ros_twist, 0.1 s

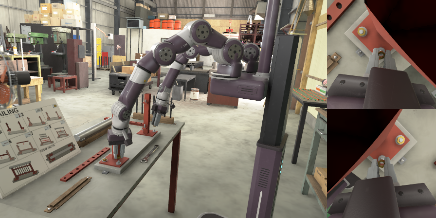R 521 21 79, 11 25 -96, 92 -40 0, 16. L 403 478 72, 22 -18 -96, -60 -80 1, 16. Base. Camera -258 1204 527, 51 -83 -24, -84 -53 5

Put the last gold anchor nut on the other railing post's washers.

right_twist: {linear: {x: 0.000, y: 0.000, z: 0.000}, angular: {x: 0.00, y: 0.00, z: 0.00}}
right_gripper: {position: 0.000}
left_twist: {linear: {x: -0.002, y: -0.001, z: -0.023}, angular: {x: -0.01, y: 0.01, z: -0.05}}
left_gripper: {position: 0.000}
cmd_vel: {linear: {x: 0.000, y: 0.000}, angular: {z: 0.00}}
